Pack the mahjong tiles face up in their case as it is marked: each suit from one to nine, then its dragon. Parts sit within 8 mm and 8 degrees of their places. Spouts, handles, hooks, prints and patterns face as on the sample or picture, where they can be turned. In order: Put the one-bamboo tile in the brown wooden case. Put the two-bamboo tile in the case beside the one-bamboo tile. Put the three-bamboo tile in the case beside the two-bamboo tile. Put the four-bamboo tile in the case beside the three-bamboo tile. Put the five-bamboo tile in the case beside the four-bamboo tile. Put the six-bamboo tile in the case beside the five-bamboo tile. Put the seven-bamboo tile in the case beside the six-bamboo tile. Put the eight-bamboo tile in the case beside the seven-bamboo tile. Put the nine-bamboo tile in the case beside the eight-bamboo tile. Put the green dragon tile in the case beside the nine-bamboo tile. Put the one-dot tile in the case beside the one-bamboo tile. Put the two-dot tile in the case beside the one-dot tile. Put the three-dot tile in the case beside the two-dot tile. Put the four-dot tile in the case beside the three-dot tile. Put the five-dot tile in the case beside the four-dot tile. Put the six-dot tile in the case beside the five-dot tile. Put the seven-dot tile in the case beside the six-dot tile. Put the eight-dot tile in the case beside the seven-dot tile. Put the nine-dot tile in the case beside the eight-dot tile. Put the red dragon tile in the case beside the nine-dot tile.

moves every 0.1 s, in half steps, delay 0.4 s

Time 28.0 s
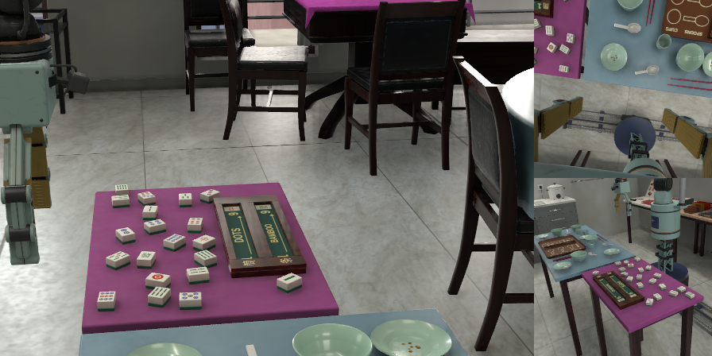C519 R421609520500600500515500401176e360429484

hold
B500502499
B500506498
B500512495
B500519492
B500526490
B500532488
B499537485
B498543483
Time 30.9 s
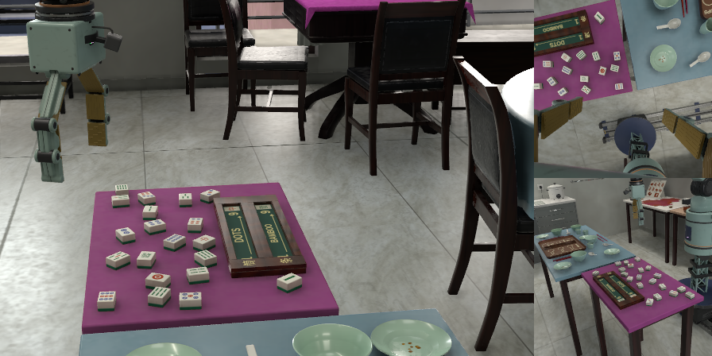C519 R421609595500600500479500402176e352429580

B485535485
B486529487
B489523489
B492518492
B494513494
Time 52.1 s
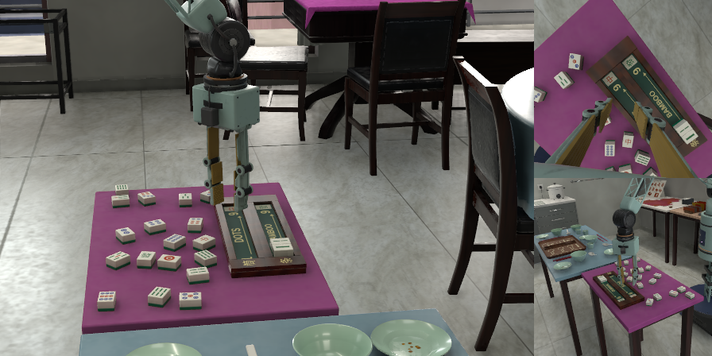C519 R477660690501600499574499433055e399492659

R446508575501550503500
R459516557501542503500
R475520534503528502500
R488516516503514502500
R497508505
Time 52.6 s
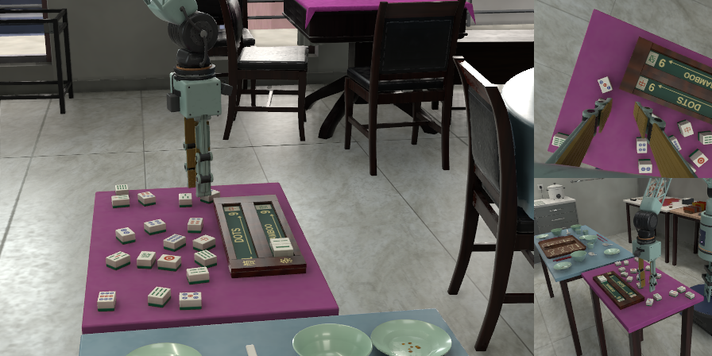C519 R460660713501600499532499405055e389489674

hold
R501502498502500501500
hold
hold
hold
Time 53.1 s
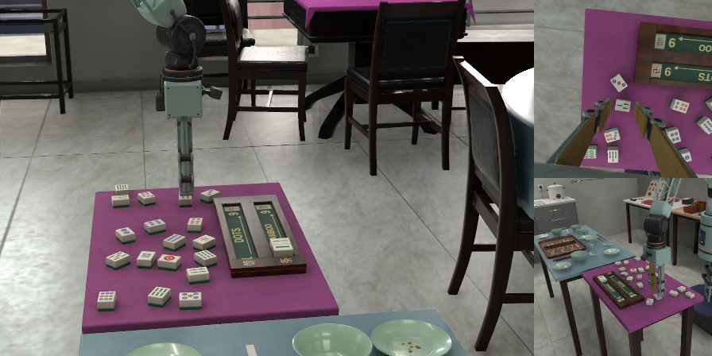C519 R453664722500600499510499400055e387491681

R500510500
R500520500
R500526500
R498520499500500500460
R500512500500500500460
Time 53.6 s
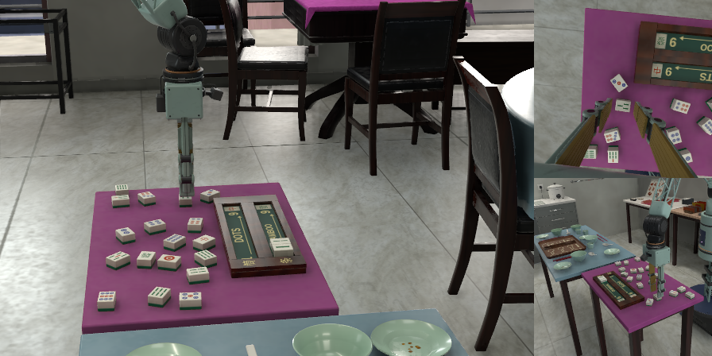C519 R453664722500600500510500400055e387491680

R500506500500500500460
R500502500501500498460
R498500499501500498460
R500500500500500500490
R502500501500500500490
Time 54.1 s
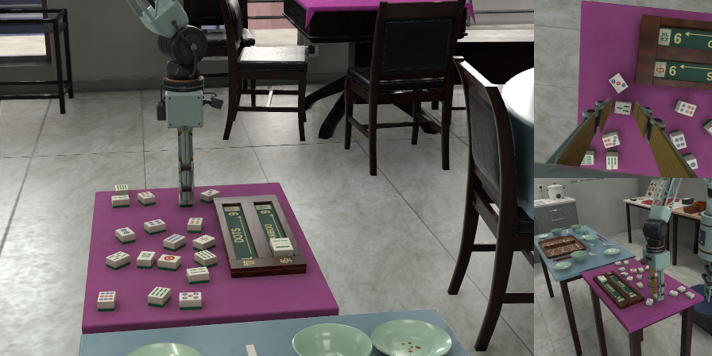C519 R453669722499600500510500400053e389495681

R502500501500500500490
hold
hold
hold
R500488500
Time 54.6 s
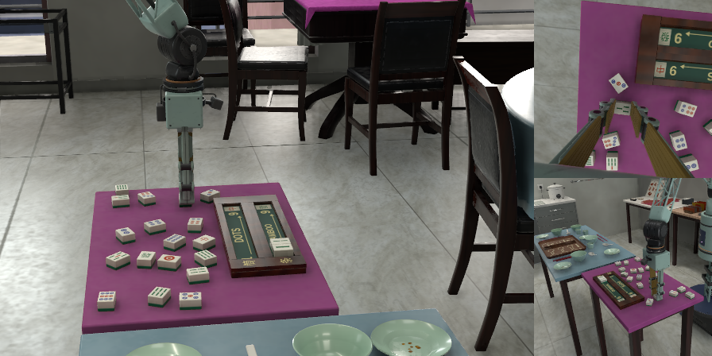C519 R453669722500600500510500400037e389494681

R500474500
R502458497500496500500
R509452489500488500500
R522458471499472502500
R540468452499458502500
R557484432499448502500
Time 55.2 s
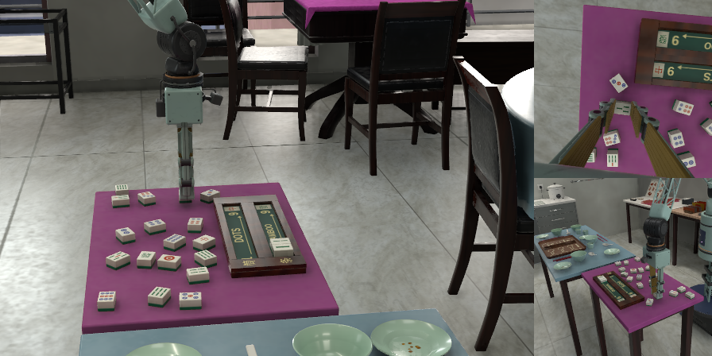C519 R453665722500600500510500401037e388493681

R565496418500444500500
R571502412500442500500
R571500412499440497500
R573500413499440497500
R571502412499442497500
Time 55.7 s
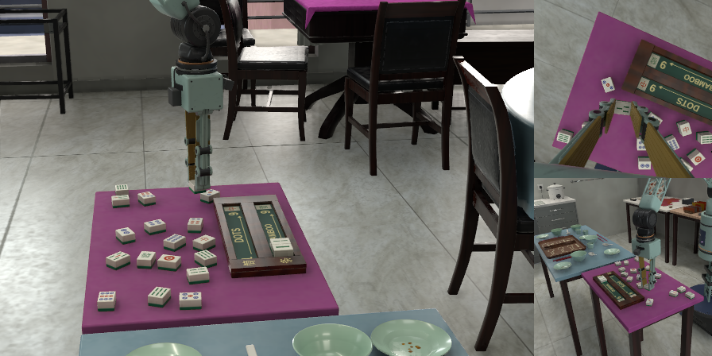C519 R463657710499600500544500410037e389488673

R574502411499442497500
R571500412499440497500
R571500412498440496500
R570502414498442496500
R565500422499444497500
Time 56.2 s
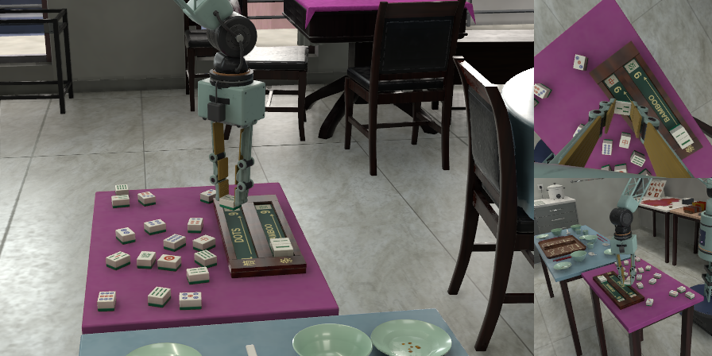C519 R482657686498600501585502447037e400493657

R553502434499446497500
R536506456498460496500
R519508476498476496500
R508506491
R503506499
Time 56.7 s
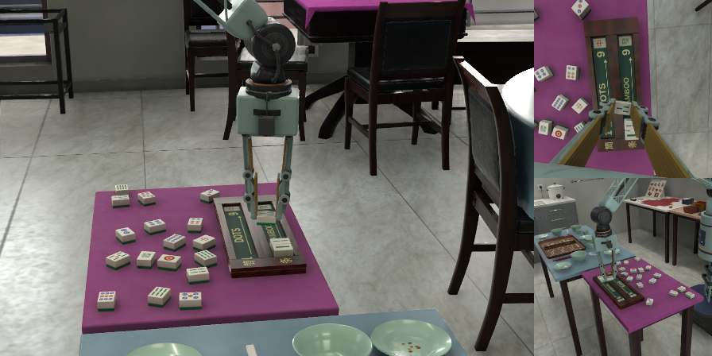C519 R501657664498600501600502498037e409501642

hold
hold
hold
hold
R500508500
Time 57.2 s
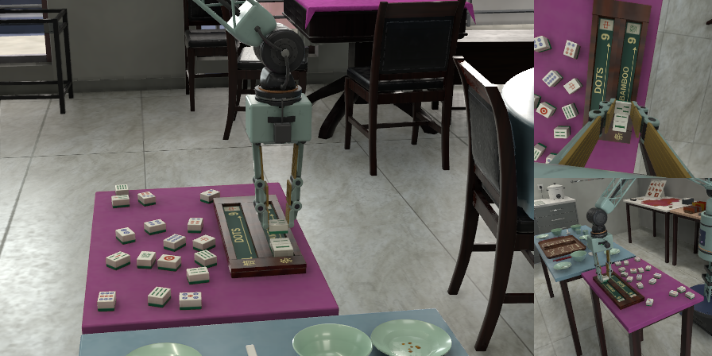C519 R505659659500600500599500514037e412505638

R500518500
R500524500
R499522497
R500518496
R500516496
R501510498
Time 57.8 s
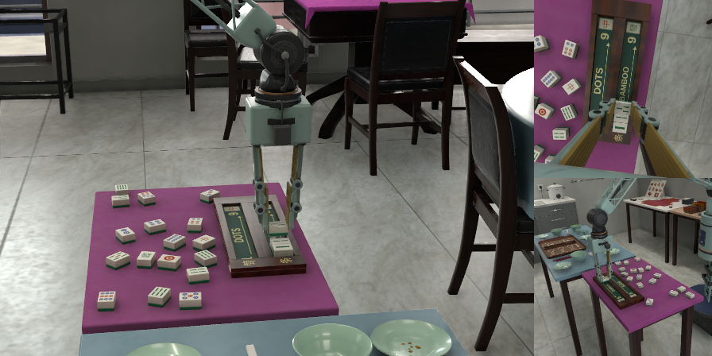C519 R505661659500600500599500514037e412506638

R500506500
hold
hold
R500500500500498500517
hold
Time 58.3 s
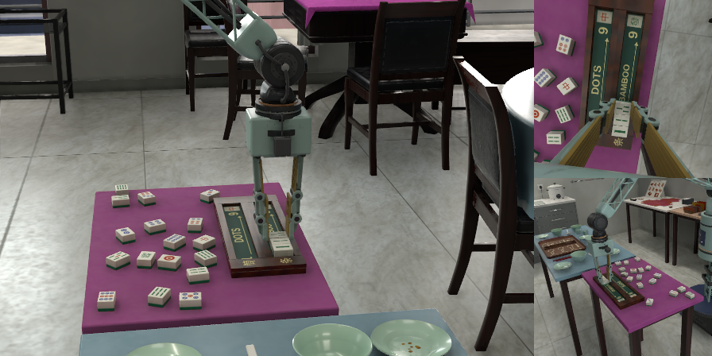C519 R505665658500600500599500514037e413509638

hold
hold
hold
hold
hold
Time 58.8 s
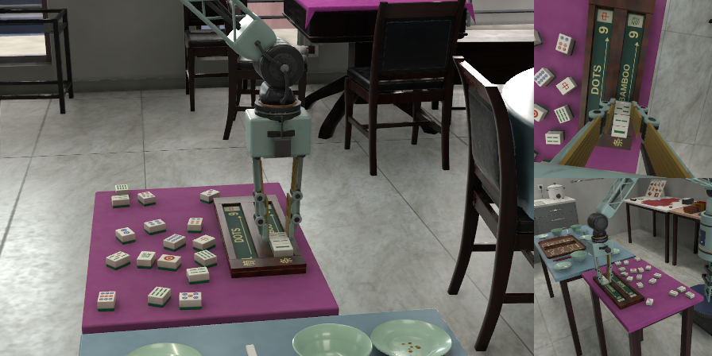C519 R505666658500600500599500515037e413509638

hold
hold
R500492500
R498484499
R494474494
R485472486
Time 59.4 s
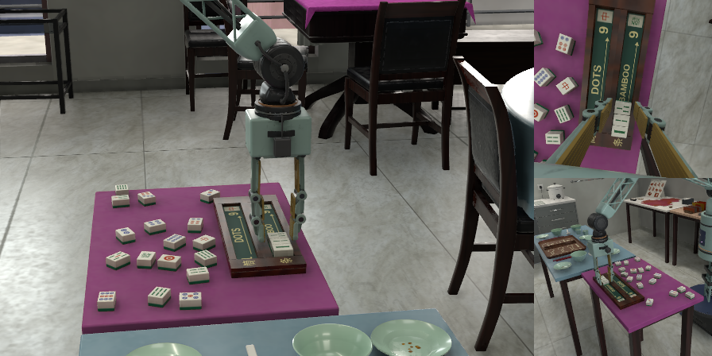C519 R505666658500600500599500515055e413509638

R466478471500496500500
R446488454500494500500
R432494438500494500500
R422496428501494503500
R419500426500494504500
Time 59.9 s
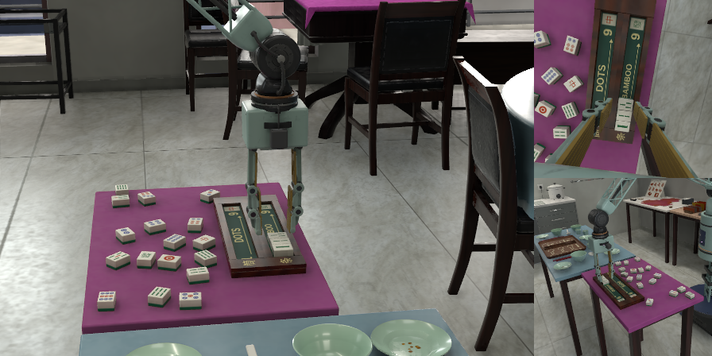C519 R502660656500600500599500515055e412504637

R419500426500494504500
R419502428498494503500
R424504432498496503500
R440514445498496503500
R457520463500496504500
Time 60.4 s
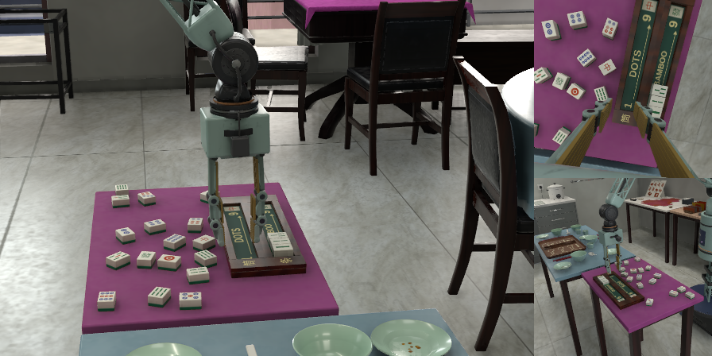C519 R483660639501600501598498521055e405488628

R477520479
R492512490
R498504499
hold
R502500501497498501500
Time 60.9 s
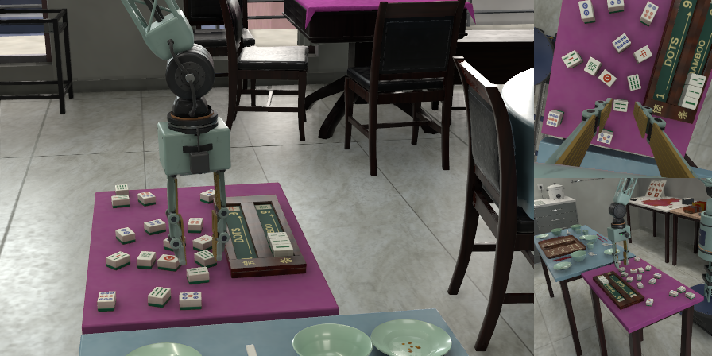C519 R467663625501600501597498525055e401479618

hold
hold
R498510499
R498522499
R500526500
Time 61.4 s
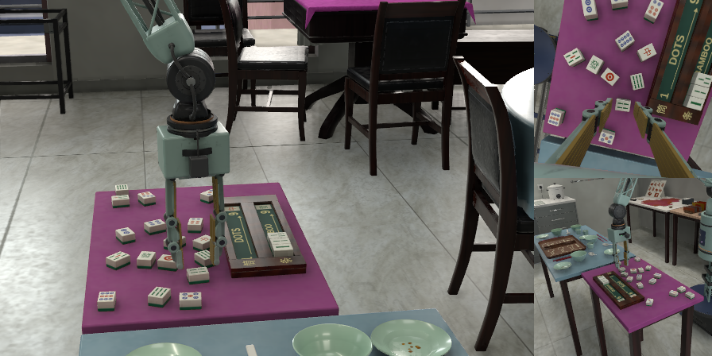C519 R466664624500600500597500526055e401480618

R500520500500500500460
R500512500500500500460
R500506500500500500460
hold
hold
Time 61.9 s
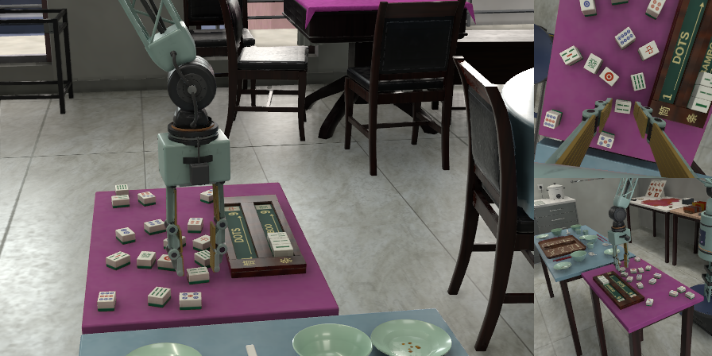C519 R466668624500600500597500526055e403483618

R500500500500500500460
R500500500500500500490
R500500500500500500490
R500500500500500500490
hold
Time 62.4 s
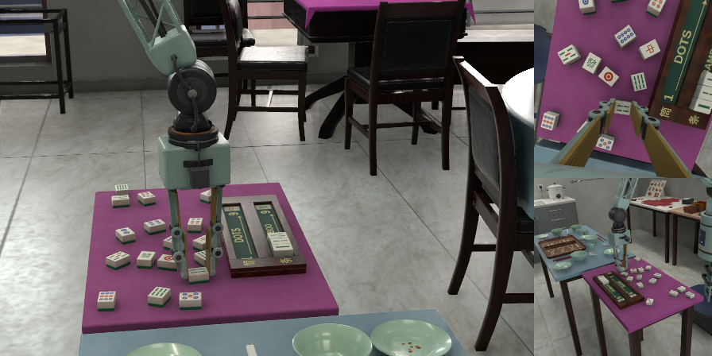C519 R466669624500600500597500526038e404484618

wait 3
R500488500
R500474500
R502458504500502500500
R510454511
R525458529
R540468547499504502500
R559486565500506500500
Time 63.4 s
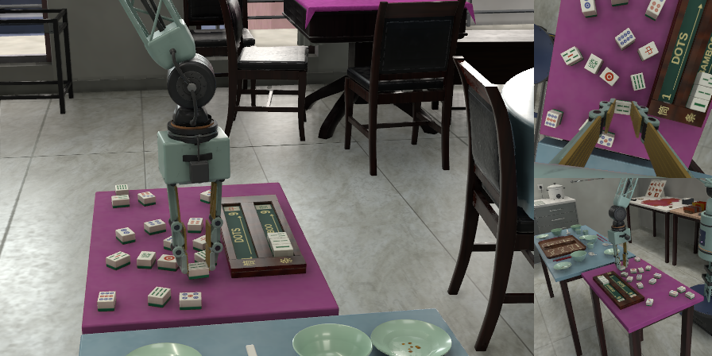C519 R466665624500600500597500526037e403482618

R570496577500506500500
R575500585501506498500
R575502585502506497500
R575502585503504495500
R574502584503504495500
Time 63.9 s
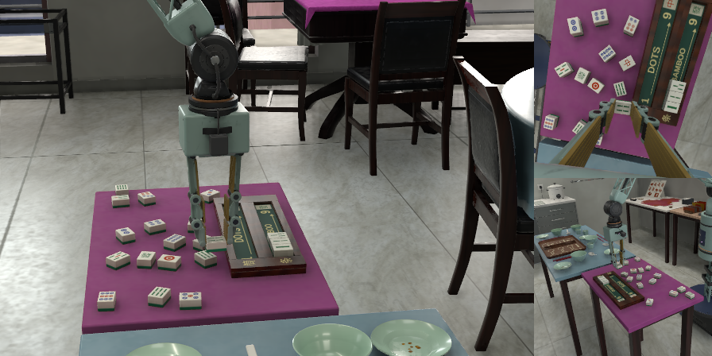C519 R476657636499600499598501522037e401481624

R567502575502506497500
R557504564503506495500
R539508544503504495500
R521510524
R508508510
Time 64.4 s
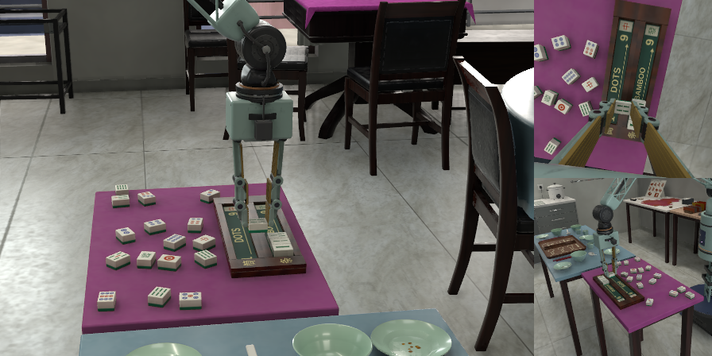C519 R496657658498600499599502517037e408496637

hold
R501502498
hold
hold
hold
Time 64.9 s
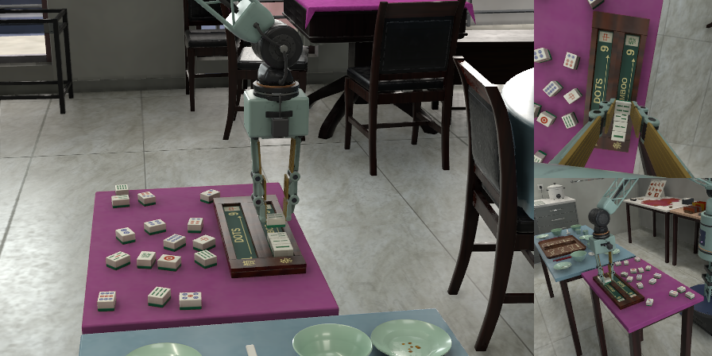C519 R503659667500600500599500515037e411505643

R500508500
R500518500
R500526500
R500524500
R500518500
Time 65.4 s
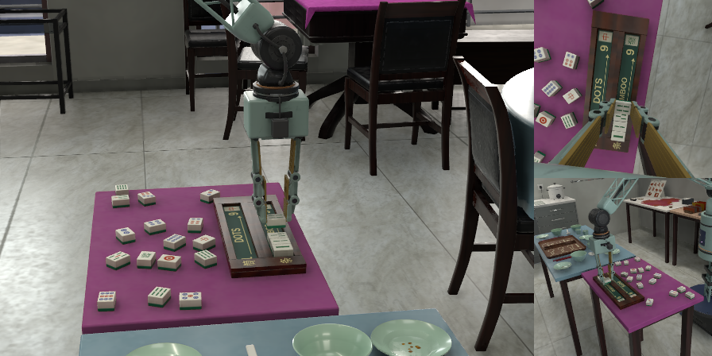C519 R504659666500600500599500515037e411505642

R501514498
R499508497
R500504496
R500500496
hold
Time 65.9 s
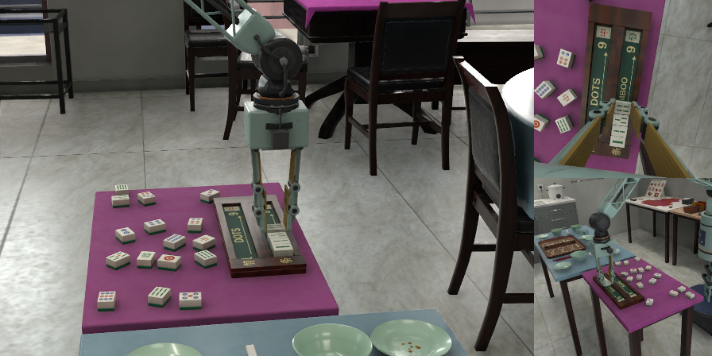C519 R504664666500600500599500515037e412509643

R501502498
hold
hold
hold
R498500499500500500517
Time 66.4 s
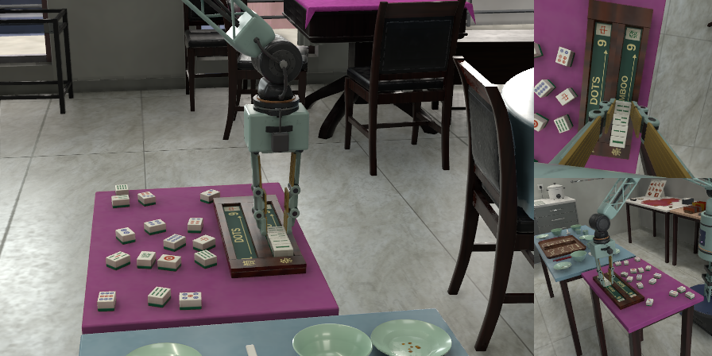C519 R504665665500600500599500515037e413509642

hold
R500500500
hold
hold
hold
R500496500
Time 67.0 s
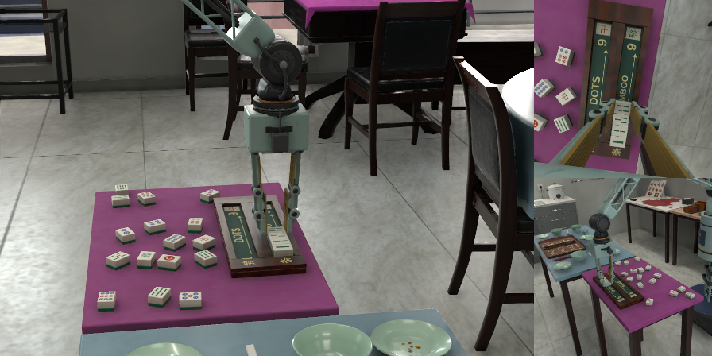C519 R504665665500600500599500515038e413509642

R500490500
R496480500
R488474497500496500500
R470474491500490500500
R447482483500482500500
R427492475500478500500
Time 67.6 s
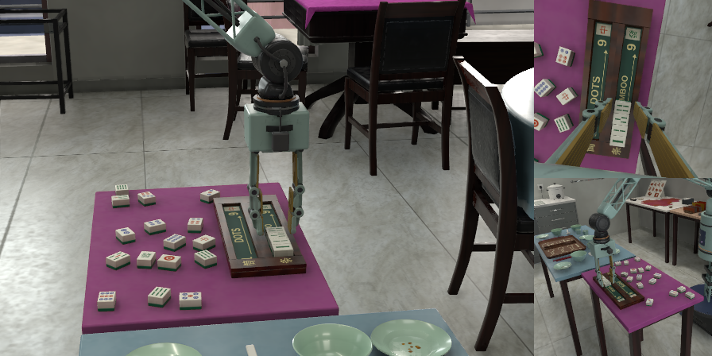C519 R504665665500600500599500515055e412509642

R411496470499476502500
R402498469499476502500
R400498468498476503500
R400498468500476504500
R402500469500476504500
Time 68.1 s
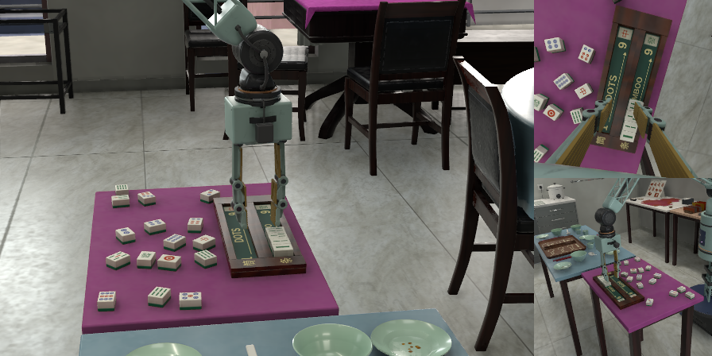C519 R493660662501600500597499526055e407496640

R401500467499476506500
R403500468497476505500
R401500467497476505500
R400500468500476504500
R402502469500476504500
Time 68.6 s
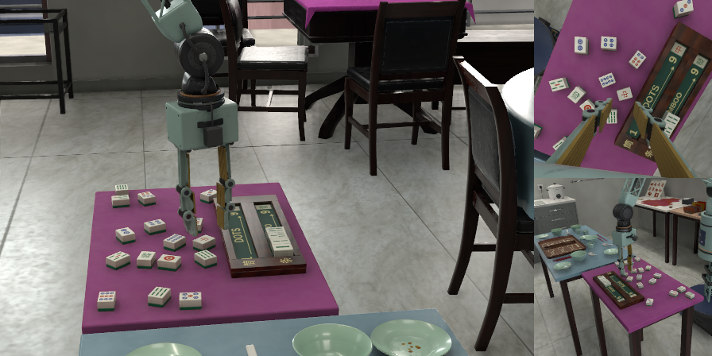C519 R467660654502600501588498547055e397479637

R406504470499476506500
R419510475497478505500
R438518479498480503500
R461520488500486504500
R482516494
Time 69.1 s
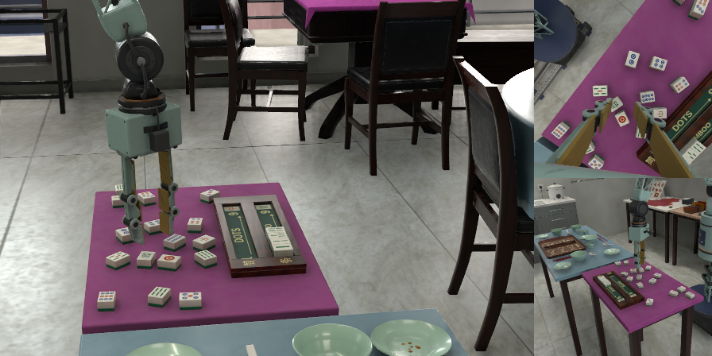C519 R440660645502600501575498566055e390468633

R496510500
R500504500
R500500500499500502500
hold
hold
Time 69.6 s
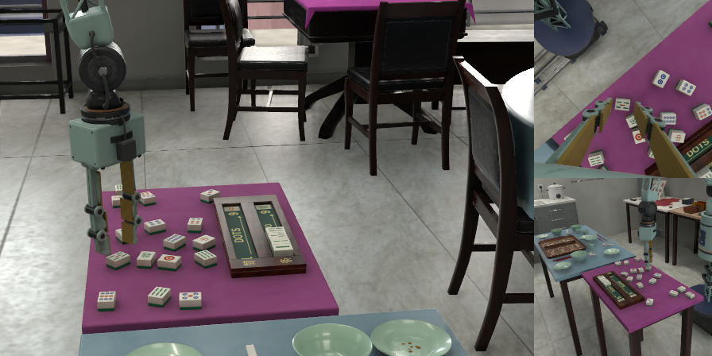C519 R426663640501600501564499576055e389466632

R500512500
R500522500
R501526498
R500520500500500500460
R500512500500500500460
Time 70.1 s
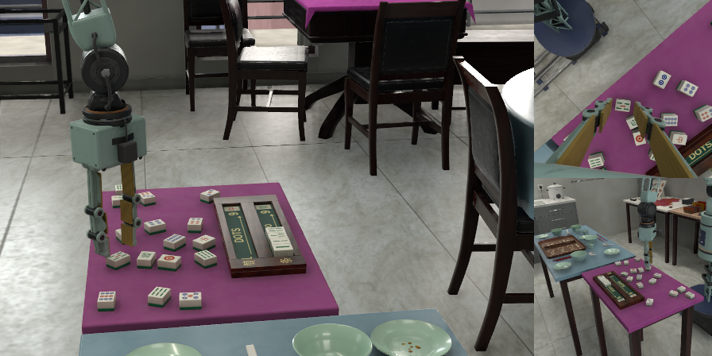C519 R426664641500600500565500576055e389467632

R502506501500500500460
hold
R500500500500500500460
R500500500500500500490
R500500500500500500490
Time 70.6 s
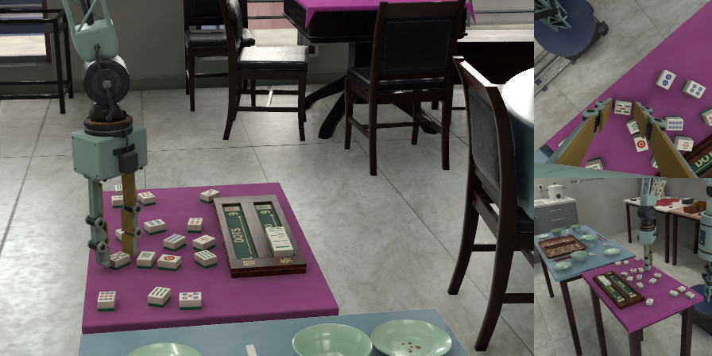C519 R426669640500600500565500576054e392471633

R500500500500500500490
hold
hold
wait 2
R500488500
R502474501
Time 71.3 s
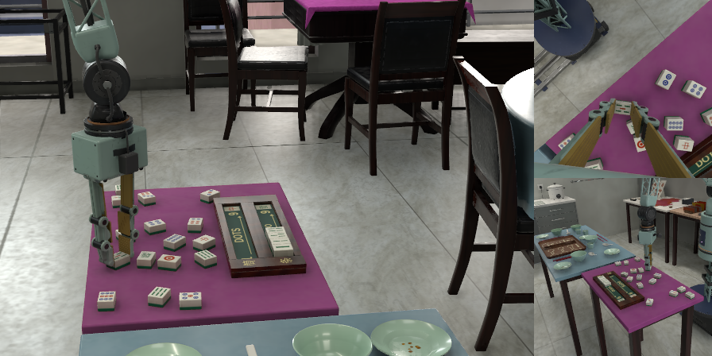C519 R426669640499600500565500576037e392471633

R503460502
R511454504500504500500
R530458513500510500500
R552468522500518500500
R574486532499522502500
R587494538500522500500
R593502539501522498500
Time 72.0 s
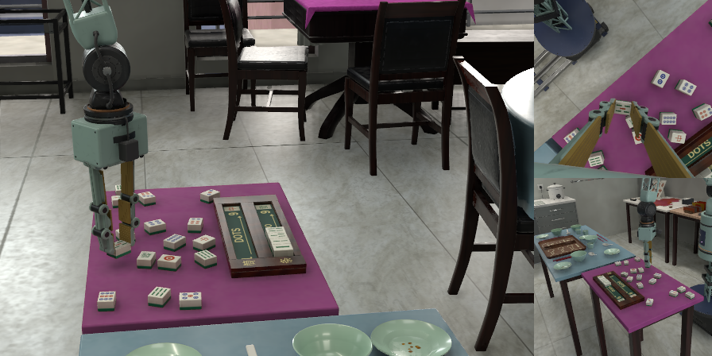C519 R427662641500600500565500576037e388466632

R594502538502524497500
R593500539501524494500
R595500540501524494500
R594502542500524496500
R595502540500524496500
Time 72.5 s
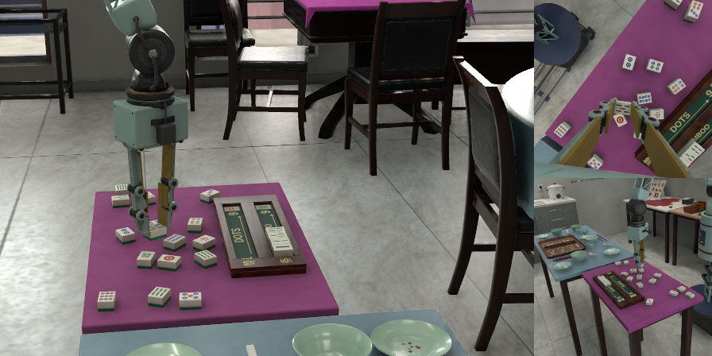C519 R446657649498600499578502562037e391470636

R593502539500522496500
R593502539501522494500
R595504540503524495500
R593502539503524495500
R583502536501522494500
